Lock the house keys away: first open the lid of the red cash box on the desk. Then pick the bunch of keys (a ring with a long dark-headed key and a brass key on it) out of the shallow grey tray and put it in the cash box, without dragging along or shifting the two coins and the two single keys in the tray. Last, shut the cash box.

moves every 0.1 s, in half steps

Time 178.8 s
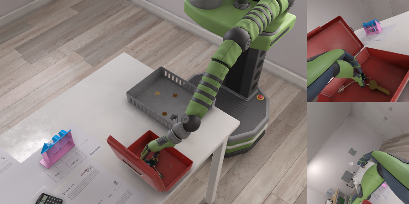C546 R471685582501507400400499499118t515472641i523610644m506610644e513635717 L493824477480598492589521540024t515478647i523440644m506437644e576727556

Lt502489501i499504499m500507497
hold
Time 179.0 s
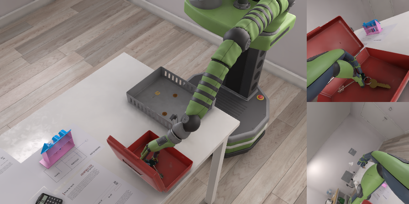C546 R471685582501507400400499499118t515472641i523610644m506610644e513635717 L493824477480598492589521539024t515478647i523440644m506437644e576727557

hold
hold
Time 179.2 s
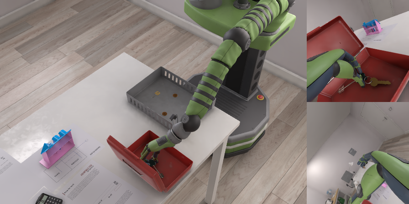C546 R471685582501507400400499499118t515472641i523610644m506610644e513635717 L493824477480598492589521539024t516478647i523440644m506437644e576727557

hold
hold
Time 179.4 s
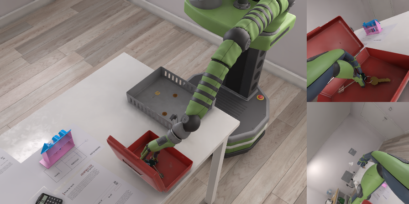C546 R471685582501507400400499499118t515472641i523610644m506610644e513635717 L493824477480598492589521539024t516478647i523440644m506437644e576727557

hold
hold
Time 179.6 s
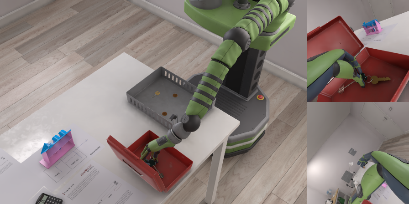C546 R471685582501507400400499499118t515472641i523610644m506610644e513635717 L493824477480598492589521539024t516478647i523440644m506437644e576727557

L502496502t500495500i500502500m500503499
L502494502t500501500i500499500m500499500
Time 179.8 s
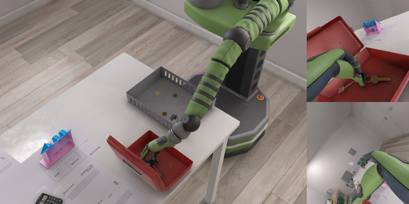C546 R471685582501507400400499499118t515472641i523610644m506610644e513635717 L493824477480598492589521539024t516478647i523440644m506437644e576727557

L502492502
L502488502t500502500i500498500m500498500
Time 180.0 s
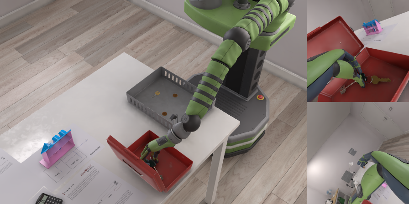C546 R471685582501507400400499499118t515472641i523610644m506610644e513635717 L493823477480598492589521540025t516478647i523440644m506437644e576727556

L504472503497496504500t500505500i500494500m500496500
L505454505493492509500t500511499i500489500m500491500
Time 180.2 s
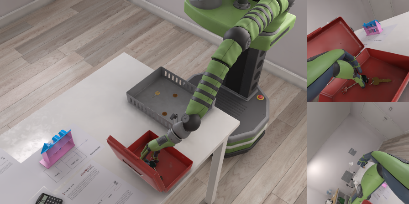C546 R471685582501507400400499499118t515472641i523610644m506610644e513635717 L493822477480598491589522540029t516480647i523437644m506435644e576726556

L507438505490488513500t499516499i500485500m500487500
L507432505490486515500t499518498i500484500m500485500
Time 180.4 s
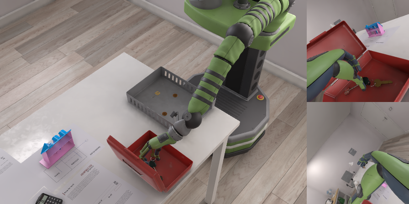C546 R471685582501507400400499499118t515472641i523610644m506610644e513635717 L493818477477597488587526542046t516489647i523428644m506427644e578720555

L506430503490486515500
L504428501490486515500
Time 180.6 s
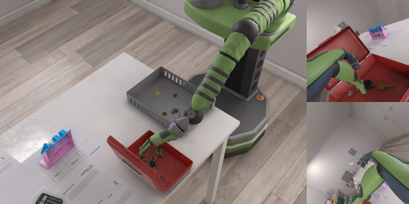C546 R471685582501507400400499499118t515472641i523610644m506610644e513635717 L493813477473595485584531544065t515499646i523419644m506419644e583714553

L501426494488486516500t500502499
L498420484486484518500
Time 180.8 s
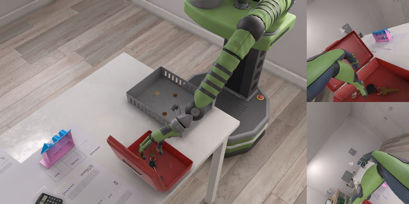C546 R471685582501507400400499499118t515472641i523610644m506610644e513635717 L493809477471594482582534546068t515501645i523418644m506417644e586709552

L497416474484482520500
L493400463481478525500
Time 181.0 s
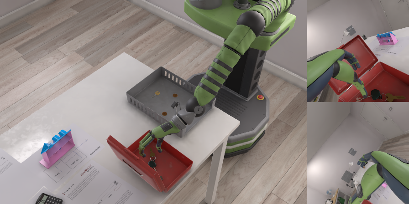C546 R471685582501507400400499499118t515472641i523610644m506610644e513635717 L493803475467592478578539548069t515501645i523418644m506417644e585705554

L492386451477474529500
L489376445476470531500
